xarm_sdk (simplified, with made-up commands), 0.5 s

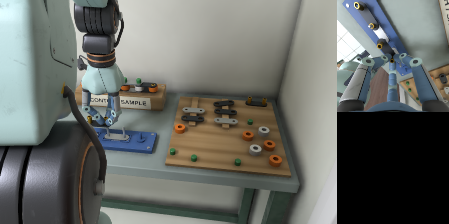R 364 85 922, -2 6 -100, 44 -90 -7, 4, tips 0 -12 147, 9 5 146, -8 4 146. Base. Camera -169 -153 1326, 81 13 -57, 15 -99 -1
arm.set_servo_cartesian([363.8, 85.3, 921.5, -176.2, -0.7, 26.0])
arm.set_gripper_position(26)
arm.move_thumb(0.0, -11.8, 146.8)
arm.move_index(8.8, 4.5, 146.1)
arm.move_middle(-8.0, 4.0, 146.5)
base.move(0.0, 0.0, 0.0)

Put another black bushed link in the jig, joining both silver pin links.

arm.set_servo_cartesian([363.6, 85.4, 894.3, -176.0, -0.7, 26.0])
arm.set_gripper_position(23)
arm.move_thumb(0.0, 5.6, 136.7)
arm.move_index(-8.2, -7.3, 134.1)
arm.move_middle(8.3, -9.8, 134.2)
base.move(0.0, 0.1, 0.0)
